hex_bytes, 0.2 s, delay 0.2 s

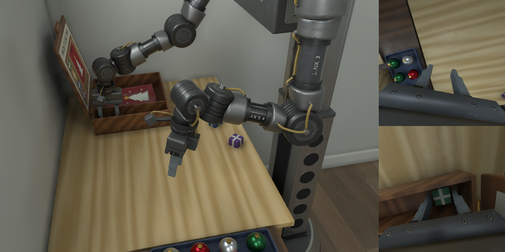R -334 803 1188, -6 100 -1, -98 -6 -20, 50. L -53 657 733, -20 98 -5, 27 10 96, 44. Base. Camera 1610, -1 58 81, 100 2 0

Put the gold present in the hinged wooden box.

8157A56F580B8047F38CB800800800800800800988800800800
